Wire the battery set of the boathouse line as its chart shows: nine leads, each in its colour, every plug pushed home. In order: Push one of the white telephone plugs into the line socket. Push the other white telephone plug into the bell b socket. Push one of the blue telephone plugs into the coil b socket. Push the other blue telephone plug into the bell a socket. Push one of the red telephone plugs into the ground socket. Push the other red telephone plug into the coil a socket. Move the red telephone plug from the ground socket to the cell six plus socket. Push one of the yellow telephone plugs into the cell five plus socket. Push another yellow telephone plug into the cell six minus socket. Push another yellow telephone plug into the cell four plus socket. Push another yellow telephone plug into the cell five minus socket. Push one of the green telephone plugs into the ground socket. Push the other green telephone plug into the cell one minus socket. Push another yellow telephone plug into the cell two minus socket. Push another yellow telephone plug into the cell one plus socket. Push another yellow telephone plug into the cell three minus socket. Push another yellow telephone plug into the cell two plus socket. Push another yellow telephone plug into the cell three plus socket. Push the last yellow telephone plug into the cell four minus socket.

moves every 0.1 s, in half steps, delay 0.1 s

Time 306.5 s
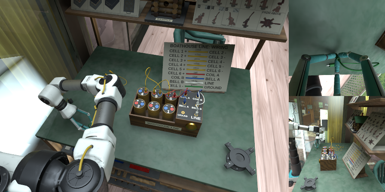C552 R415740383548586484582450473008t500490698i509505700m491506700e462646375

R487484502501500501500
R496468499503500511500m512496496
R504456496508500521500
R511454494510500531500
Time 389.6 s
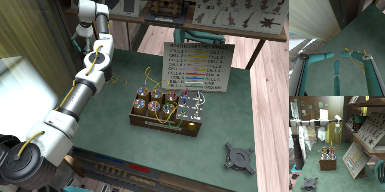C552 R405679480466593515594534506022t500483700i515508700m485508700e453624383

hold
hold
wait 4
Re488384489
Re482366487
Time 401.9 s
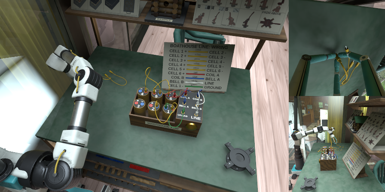C552 R398740477537587534564450558008t500490698i510504700m490505700e434653394

R485494487
R491482492499500501500i489497496m512496495
R499466499492500509500
R504452504485500516500i488497496m513496495
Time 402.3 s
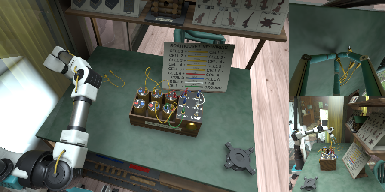C552 R395740475537587533564450559008t500490698i510504700m491505700e433652394

R507452507478500524500t500501500
R507460507477500525500
R506474505482500519500i488498496m513497496
hold
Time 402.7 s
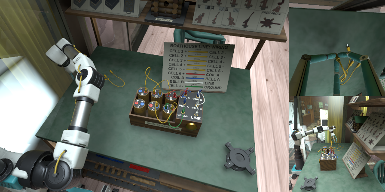C552 R396733476527593524569464563008t500490698i510504700m491505700e437653393

hold
R497498497
hold
hold
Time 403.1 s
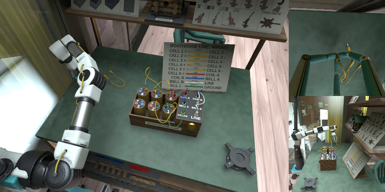C552 R396732476522595520570470564008t500490698i510504700m491505700e438654393

Rt500501500
hold
hold
hold
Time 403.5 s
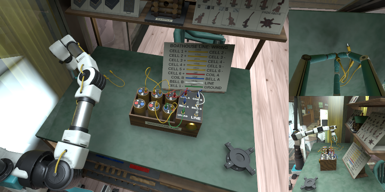C552 R396732476523595520570470564008t500490698i510504700m491505700e438654393

hold
Ri487498496
hold
hold
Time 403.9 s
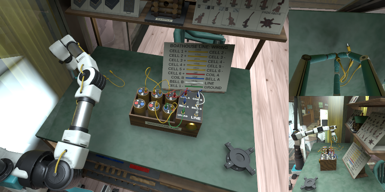C552 R396732476523595520570470564008t500490698i509504700m491505700e438654393

Rm514497495
R499488499502500504500
R500472497503498511500
R503450497505498524500
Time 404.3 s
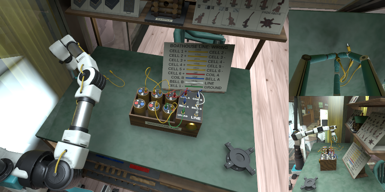C552 R396731476522595520570470564008t500490698i509504700m491505700e438654393

R507432495507496534500e574480475
R507428495507496534500e574484473
R504434496507496531500
R501454496504496522500t500500499
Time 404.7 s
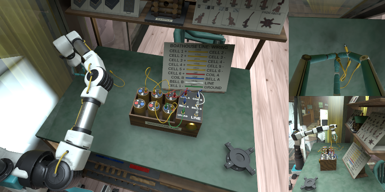C552 R396722476507597524573478565008t500490698i509504700m491505700e448650390

R499474499t500500499
Rt500500501
Rt500500501
hold
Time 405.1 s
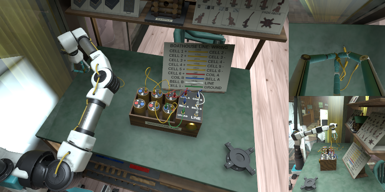C552 R396716476497597526574485566008t500489698i509504700m491505700e454650387

hold
hold
hold
hold
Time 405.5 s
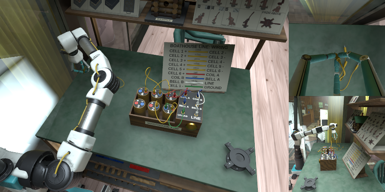C552 R396716476497597526574485566008t500489699i509504700m491505700e454650387

R497492497
R498480496e500498497
R498464496503500500500e497486497
R498450496e493476493
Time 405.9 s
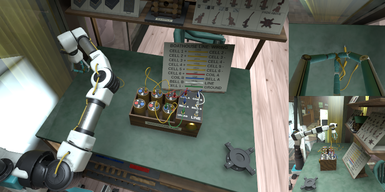C552 R396716476497597526574485566008t500489699i509504700m491505700e454649387

R497440497e488466492
R497432497e484460494
R497432497e484456494
R497436497e484456494
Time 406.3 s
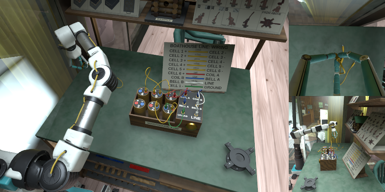C552 R396706476497596527574484565008t500489699i509504700m491505700e453644386

R499438499e483454495
R497448500e486460495
R499454499e490466496
R497456497e489464498
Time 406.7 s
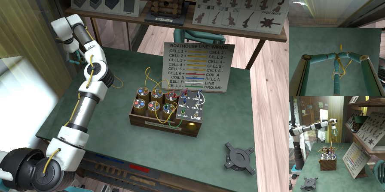C552 R396696476497596527574484565008t500489699i509504700m491505700e450635384

R497452497e490462496
R497452497e489462498
R497458497e490466499
R499462499e493468499
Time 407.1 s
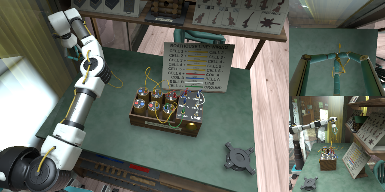C552 R396688476497596527574484565008t500489699i509504700m491505700e449629383

R499458499e492464500
R499452499500500500500e492458500
R496444499e490454499
R497444500e490452499
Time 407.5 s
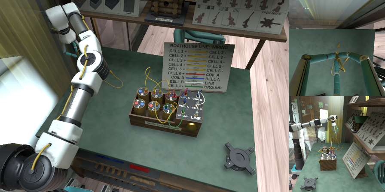C552 R396681476497596527574484565008t500489699i509504700m491505700e448622383

R496444499e492452500
R499444499e492452500
R497450497e493458502
R497454497e496464502
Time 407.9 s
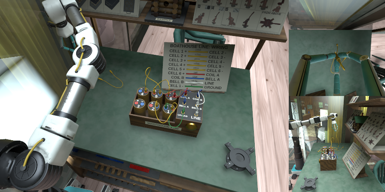C552 R396672476497596527574484565008t500489699i509504700m491505700e447614382

R497460497e496466504
R497464497e497466503
R499474499e497476503
R497486497500500500500
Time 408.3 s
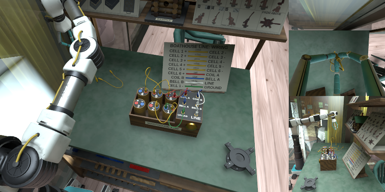C552 R396665476497596527574484565008t500489699i509504700m491505700e446607382

hold
hold
hold
R497496497
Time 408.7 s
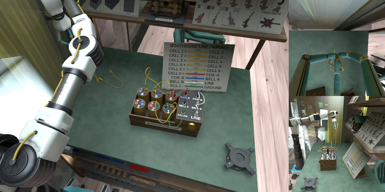C552 R396664476497596526574485565008t500489699i509504700m491505700e447606382

hold
hold
hold
hold
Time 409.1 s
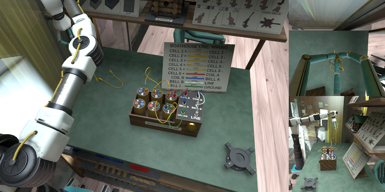C552 R396664476497596526574485565008t500489699i509504700m491505700e447606382

R501498493499508501500i488498496
R505498488497516503500
R512498484497526506500
R516498479498534509500
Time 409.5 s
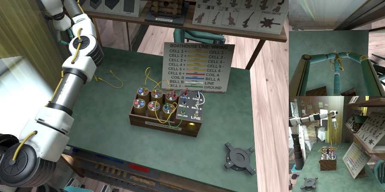C552 R396664476497597526576486563008t500489699i510504700m491505700e447606382

R523498472495546512500
R525498466494558513500
R531500460491570516500t500501499
R536500454492578517500
